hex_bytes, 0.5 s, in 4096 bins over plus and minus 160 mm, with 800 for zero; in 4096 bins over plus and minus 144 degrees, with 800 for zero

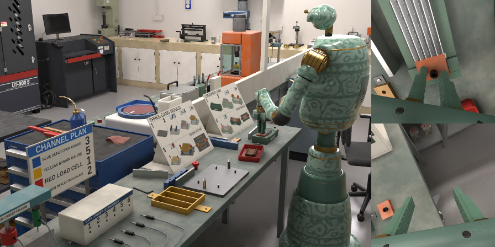R 652 725 2776, -32 90 29, 67 0 74, 66. L 430 802 2440, 0 100 0, 50 0 -86, 21. Base. Camera 1669, 0 29 96, 100 1 0

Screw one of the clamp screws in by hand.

80080080080080080066D80180980A7FF8038E1FFF800800800
